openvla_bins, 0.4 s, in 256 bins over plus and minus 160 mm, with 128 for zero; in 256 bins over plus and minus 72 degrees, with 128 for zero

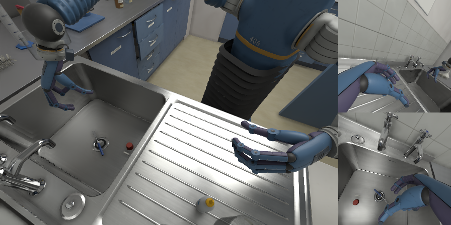R -317 -50 539, 32 50 81, -75 65 -11, 68, tips 15 0 143, 24 83 142, 6 83 142, -9 32 70. L 177 51 362, -75 -21 62, 59 -62 51, 50, tips 15 -9 144, 23 -74 142, 6 -73 142, -10 -75 138. Camera 748, 5 -59 -80

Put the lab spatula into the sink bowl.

done
